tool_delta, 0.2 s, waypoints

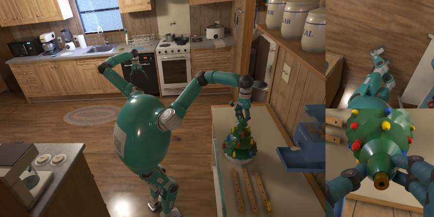R 370 720 964, 1 100 1, -21 0 98, 26, tips 0 -22 145, 12 22 146, -12 21 146. L -302 730 1722, 0 100 0, 99 0 11, 126, tips 0 75 145, 12 -74 147, -12 -74 147. Base. Camera 1000, -6 53 85, 99 12 0

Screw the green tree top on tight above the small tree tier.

R501500500500500553485t500522490i500482493m500482493 L500500500 B500500500
